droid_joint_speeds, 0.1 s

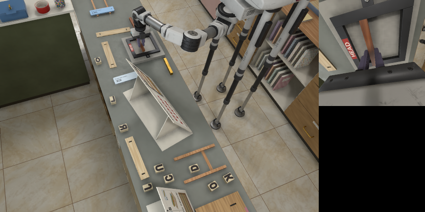R joints -27 107 93 104 75 86 20, 691 -197 54, 0 5 -100, -100 8 0, 16. Torso joints 591. Base. Camera 1160 896 1212, -27 -46 -84, -89 45 4

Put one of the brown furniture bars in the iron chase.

[-0.09, -0.06, -0.03, 0.07, 0.03, -0.11, 0.01, 0.91, 0.000, 0.000, 0.000, 0.00]
